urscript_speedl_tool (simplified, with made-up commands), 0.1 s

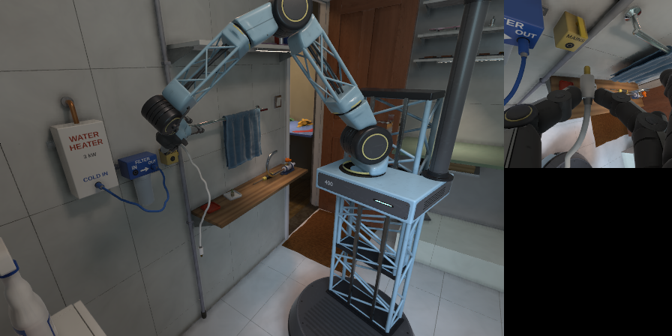R -293 250 954, -14 51 85, 66 -59 47, 12, tips 0 -19 175, 30 95 176, 0 16 177, -30 98 175. Base. Camera 1467, -2 36 93, 100 4 0

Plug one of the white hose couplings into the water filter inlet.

speedl(in_tool([0.058, -0.267, 0.008, 0.21, -0.06, -0.12]), a=5)
rq_move(255)
set_thumb([0.000, 0.000, 0.000])
set_index([0.000, 0.000, 0.000])
set_middle([0.000, 0.000, 0.000])
set_ring([0.000, 0.000, 0.000])
set_base([0.000, 0.000, 0.00])
